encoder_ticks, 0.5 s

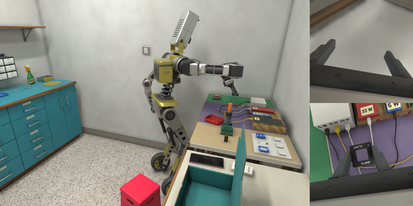R joints 94 53 -101 127 -123 95 112, 429 -247 953, 42 -32 -85, -60 -80 0, 47. L joints -40 18 -13 60 22 42 47, 126 309 542, 86 -2 -51, -37 68 -64, 110. Torso joints 405. Base. Camera -550 -1454 1412, 26 90 -35, 96 -28 0
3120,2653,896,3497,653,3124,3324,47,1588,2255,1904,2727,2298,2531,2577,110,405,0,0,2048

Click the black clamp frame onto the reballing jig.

3084,2349,926,3341,694,3190,3456,37,1587,2255,1904,2728,2299,2530,2577,110,404,0,0,2048
